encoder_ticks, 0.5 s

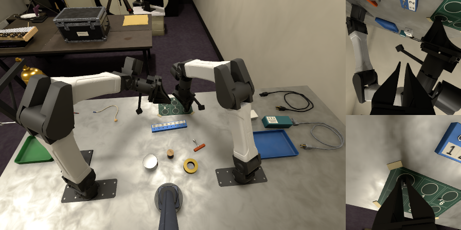R joints 26 36 81 59 89 -11, 418 -134 814, 5 4 -100, -60 80 0, 12. L joints 29 14 106 13 26 -32, 364 -29 945, -16 -94 -30, 98 -12 -13, 12. Camera -86 -7 1437, 60 -6 -80, -9 -100 0
2340,2461,2964,2725,3064,1925,12,2373,2211,3256,2196,2340,1678,12

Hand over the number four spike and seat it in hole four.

2340,2445,2967,2723,3063,1923,4,2378,2211,3265,2190,2349,1703,12
